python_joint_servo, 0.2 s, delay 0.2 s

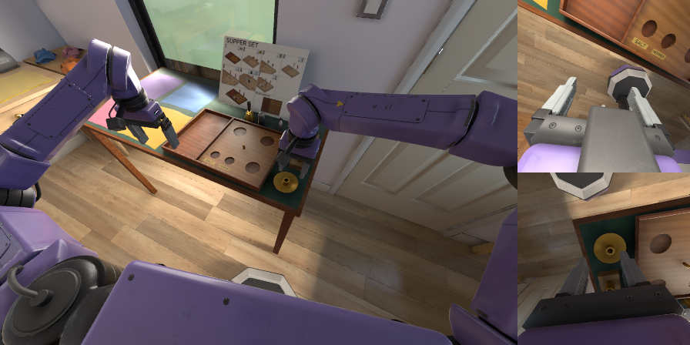R joints 123 21 67 100 93 91 -125, 453 -25 132, 0 0 -100, 23 97 0, 56. L joints 85 77 117 108 38 145 154, 441 387 185, 0 0 -100, 0 -100 0, 94. Torso joints 628. Base. Head 11 54. Camera 122 14 554, 57 11 -81, 19 -98 0
right.servo_j([2.148, 0.361, 1.163, 1.740, 1.620, 1.584, -2.180])
right.gripper.move(0.056)
left.servo_j([1.490, 1.351, 2.034, 1.880, 0.671, 2.525, 2.683])
left.gripper.move(0.094)
torso.move(0.628)
base.move(0.000, 0.000, 0.000)
head.move(0.195, 0.945)

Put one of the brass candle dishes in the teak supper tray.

right.servo_j([2.139, 0.348, 1.157, 1.699, 1.617, 1.586, -2.194])
